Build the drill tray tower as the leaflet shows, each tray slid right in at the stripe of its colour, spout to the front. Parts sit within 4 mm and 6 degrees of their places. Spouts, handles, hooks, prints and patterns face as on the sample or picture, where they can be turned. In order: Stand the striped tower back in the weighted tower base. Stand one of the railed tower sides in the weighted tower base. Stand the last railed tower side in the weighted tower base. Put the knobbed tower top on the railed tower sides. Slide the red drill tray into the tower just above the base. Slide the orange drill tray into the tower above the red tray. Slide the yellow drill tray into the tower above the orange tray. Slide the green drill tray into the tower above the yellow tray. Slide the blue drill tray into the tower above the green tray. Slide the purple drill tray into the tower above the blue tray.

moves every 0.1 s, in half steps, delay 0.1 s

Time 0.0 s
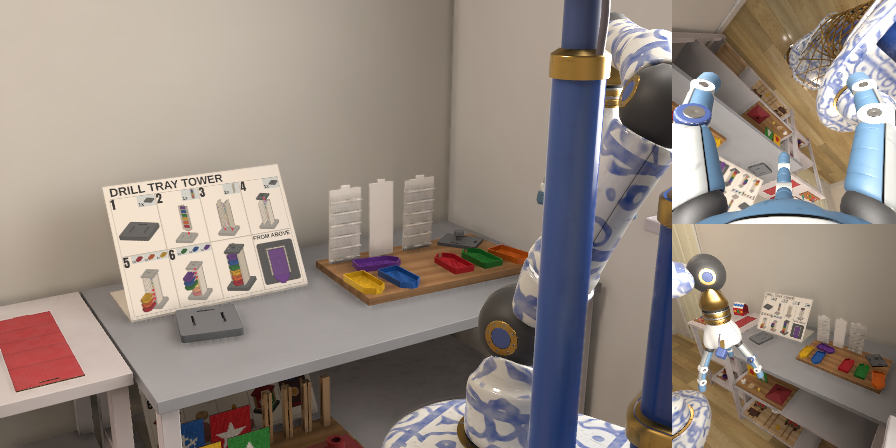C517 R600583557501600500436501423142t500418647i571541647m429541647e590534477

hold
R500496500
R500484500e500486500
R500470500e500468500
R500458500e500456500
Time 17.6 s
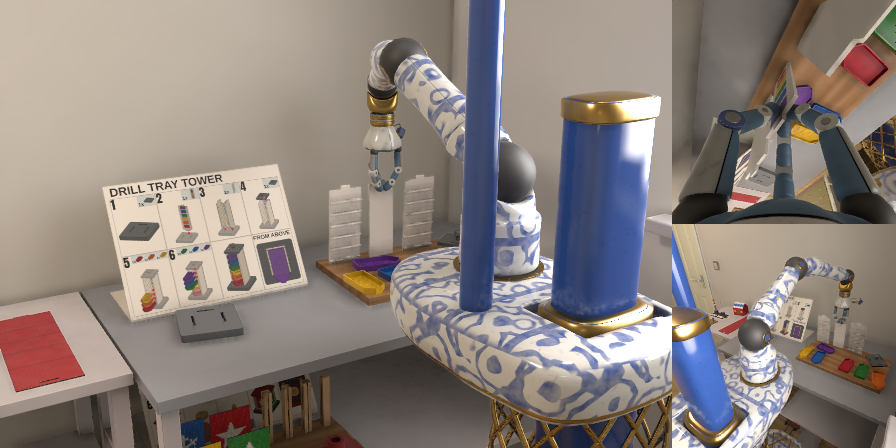C517 R522620725500600500545500411005t500487647i507505647m491505647e529537647

Rt500532478i467479466m534479467
hold
Ri468479468
Rt500529479i468480467
hold
R500496500
R501478499
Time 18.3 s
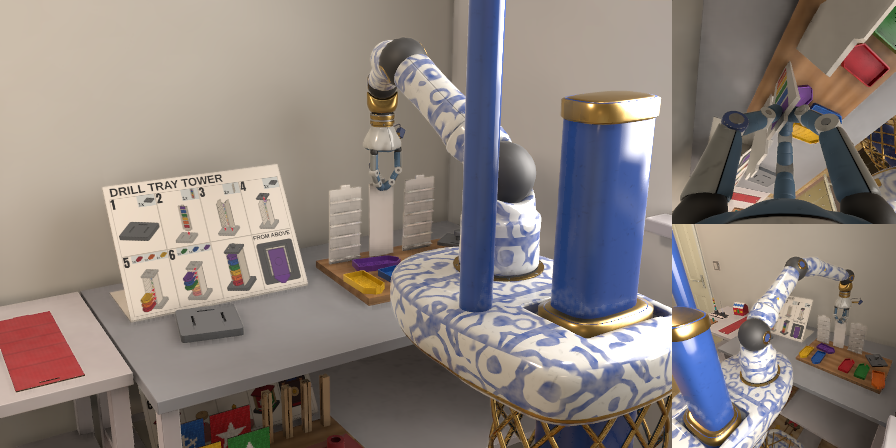C517 R522620725500600500545500411000t500490646i505505646m495505645e529537647

R501456496
R506442475500492500500
R512436449500484500500
R520432427500474500500
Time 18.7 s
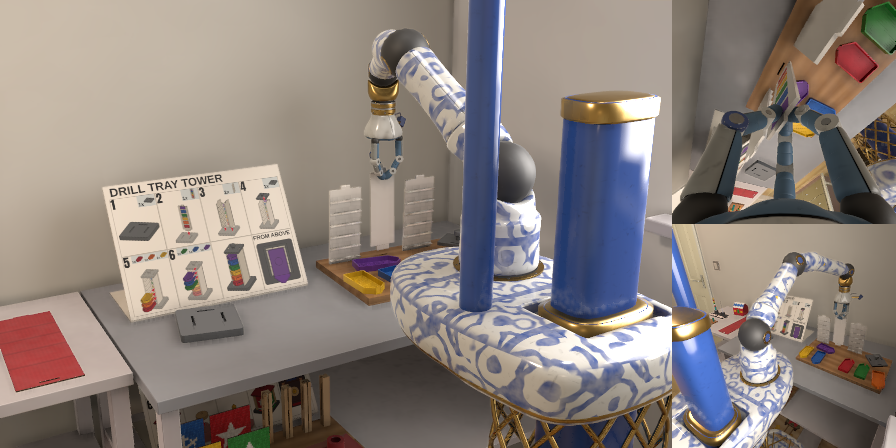C517 R523609721500600501550500413000t500490646i505505646m495505645e530529641

R529430418499466499500
R534430421499462499500
R533432428497460500500
R519444439497458500500
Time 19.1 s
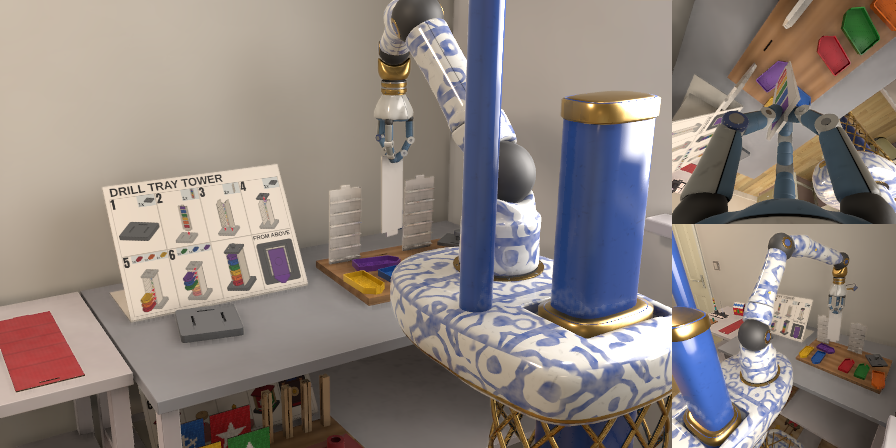C517 R530595705500600501570501429000t500490646i505505646m495505645e536512625

R500460449499458499500
R482476456499460499500
R472484457499460499500
R463492460499460499500
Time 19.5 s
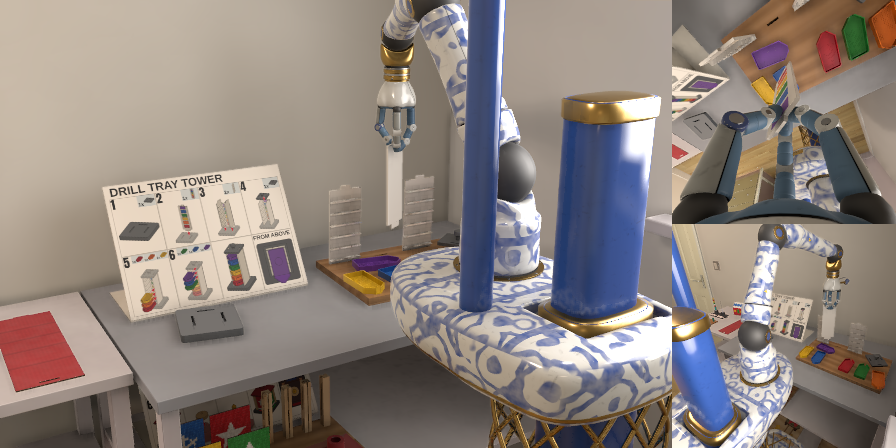C517 R527589695500600501588500453000t500490646i505505646m495505645e540506616

R456498462497460500500
R451502464499460501500
R449506466500460500500
R446508466500460500500
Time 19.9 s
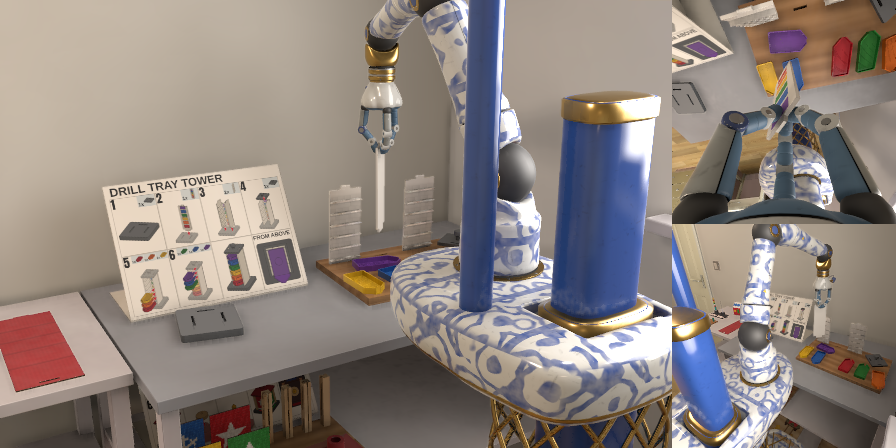C517 R517589687500600500598500480000t500490646i505505646m495505645e541504612

R444510466499460501500
R441512469499460501500
R441514469500460500500
R438516469500460500500
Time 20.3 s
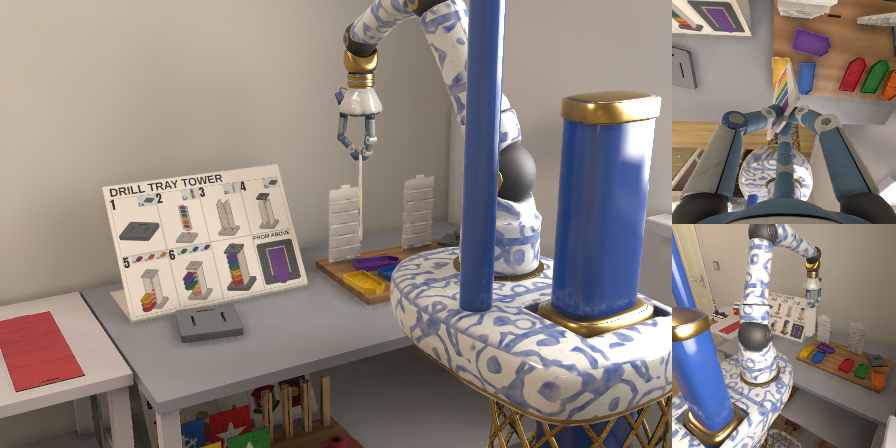C517 R507591681500600500600500506000t500490646i505505646m495505645e539504610

R438516469500462500500
R437516470499462501500
R437516470499460501500
R438516469500460500500
